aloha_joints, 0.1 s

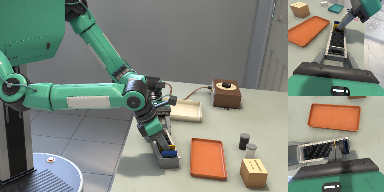R joints 64 0 -49 48 -128 69 -19, 817 42 52, 32 40 -86, 79 -61 1, 1. L joints 28 24 -29 96 -137 49 -10, 717 127 31, 68 -53 -51, -61 -79 -1, 66. Torso joints 576. Camera 1412 -768 649, -60 70 -39, 74 67 6
[0.487, 0.422, -0.502, 1.671, -2.386, 0.860, -0.171, 0.60, 1.118, 0.007, -0.852, 0.845, -2.227, 1.210, -0.329, 0.01, 0.576]

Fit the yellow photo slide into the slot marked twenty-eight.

[0.488, 0.422, -0.503, 1.669, -2.384, 0.860, -0.172, 0.51, 1.116, 0.006, -0.853, 0.840, -2.226, 1.205, -0.332, 0.00, 0.576]
